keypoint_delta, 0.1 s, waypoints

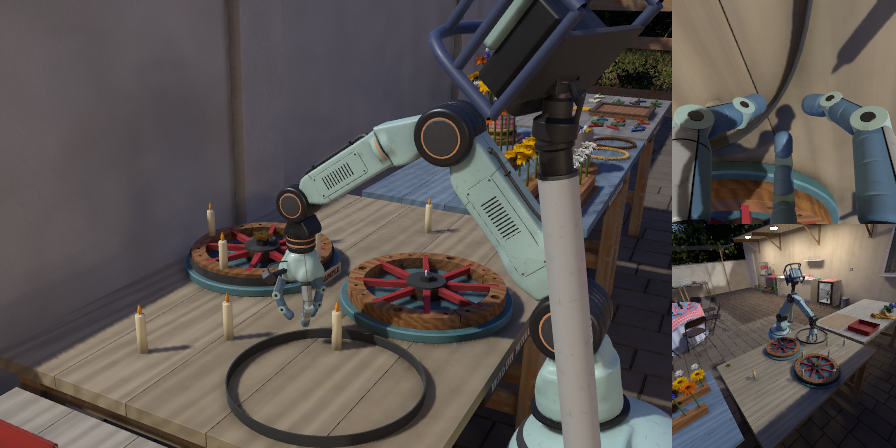R -65 698 1370, 1 100 0, -27 0 96, 36, tips 0 -26 146, 22 13 146, -23 13 146. Base. Camera 753, 0 34 94, 100 -1 0

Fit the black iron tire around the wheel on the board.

R500505500497500504500500496t500500500i500500500m500500500 B500500500
